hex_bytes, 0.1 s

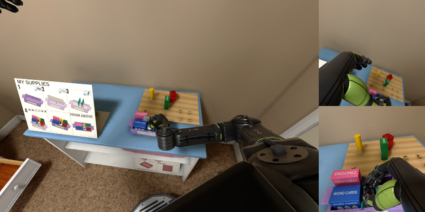R -43 571 389, -57 75 35, 50 -3 87, 17, tips 16 30 124, 24 63 126, 6 61 125, -10 43 56, -22 41 51. L -253 31 264, 75 62 22, 36 -11 -93, 96, tips 15 12 123, 21 -106 124, 4 -106 125, -13 -107 122, -28 -104 102. Base. Head -25 48. Camera 1422, 0 75 67, 100 0 0

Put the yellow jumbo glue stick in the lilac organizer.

88689F7D77FA7F981BBD18008008008008008008008008008007FE8108067F38178008057FF800800800000800800800800800800800800800800800800800800800800800800800800
